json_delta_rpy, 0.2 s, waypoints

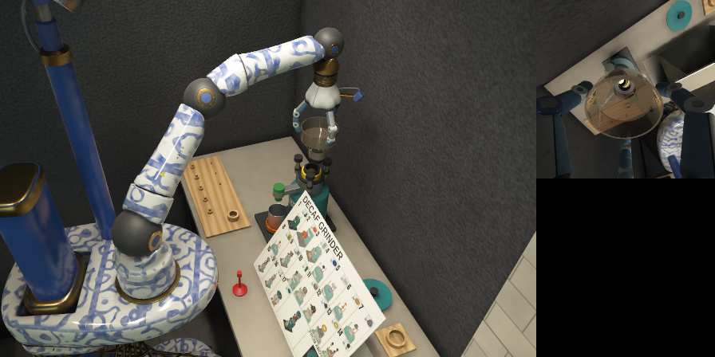R 519 306 1187, 1 -2 -100, -69 -73 1, 98, tips 0 -59 147, 47 27 147, -50 29 147. Base. Camera 294 -733 1957, 6 74 -67, 100 -6 2

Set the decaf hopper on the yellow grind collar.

{"arm": {"position": {"x": -7.6, "y": 17.7, "z": -21.2}, "rotation": {"roll": 0.3, "pitch": 0.2, "yaw": 0.0}, "grip": 0.58, "thumb": {"thumb_x": 0.0, "thumb_y": 10.4, "thumb_z": 0.0}, "index": {"index_x": -15.4, "index_y": -8.3, "index_z": -1.0}, "middle": {"middle_x": 14.9, "middle_y": -7.3, "middle_z": -0.2}}, "base": {"forward": 0.0, "left": 0.2, "turn_left": 0.0}}
